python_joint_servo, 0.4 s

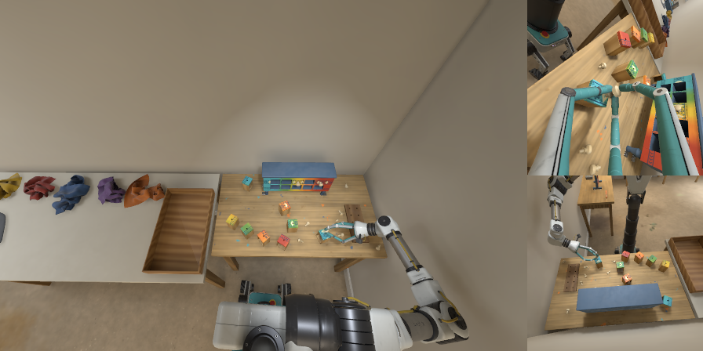R joints 1 65 -16 96 118 -67 -28, 431 -315 940, 11 80 -59, 89 19 42, 14, tips 0 -12 199, 13 7 198, -12 7 198. Torso joints 528. Base. Camera 43 -7 2040, 54 5 -84, 8 -100 -1
arm.servo_j([0.023, 1.142, -0.284, 1.679, 2.060, -1.172, -0.491])
arm.gripper.move(0.014)
arm.move_thumb(0.000, -0.012, 0.199)
arm.move_index(0.013, 0.007, 0.198)
arm.move_middle(-0.012, 0.007, 0.198)
torso.move(0.528)
base.move(0.000, 0.000, 0.000)

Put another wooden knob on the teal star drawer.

arm.servo_j([-0.004, 1.105, -0.269, 1.617, 2.102, -1.175, -0.542])
arm.gripper.move(0.000)
arm.move_thumb(0.000, -0.007, 0.197)
arm.move_index(0.002, 0.001, 0.194)
arm.move_middle(-0.004, 0.004, 0.195)
